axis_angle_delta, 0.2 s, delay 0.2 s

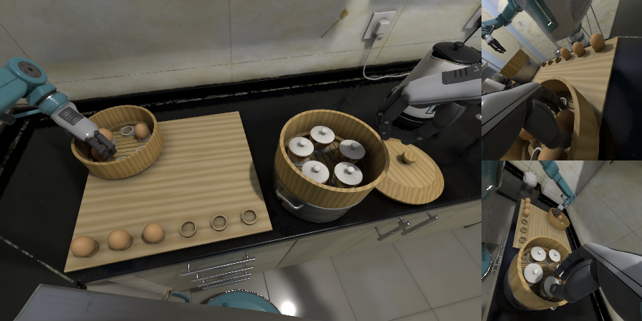R 438 -243 249, 1 0 -100, 36 93 0, 18, tips 15 30 124, 21 64 125, 4 63 125. L 478 452 55, 0 1 -100, 29 96 1, 47, tips 15 -15 124, 21 -77 125, 4 -77 125. Base. Head 6 54. Camera 148 8 534, 58 6 -81, 11 -99 0

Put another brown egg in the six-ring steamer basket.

right position: 0.0 0.0 0.0; gripper: 1.8; thumb: 0.1 0.0 0.0; index: 0.0 0.0 0.0; middle: 0.0 -0.1 0.0
left position: 0.0 0.0 0.9; gripper: 4.6; thumb: 0.0 -0.1 0.0; index: 0.0 0.0 0.0; middle: 0.0 -0.1 0.0
base: 0.0 0.0 0.0
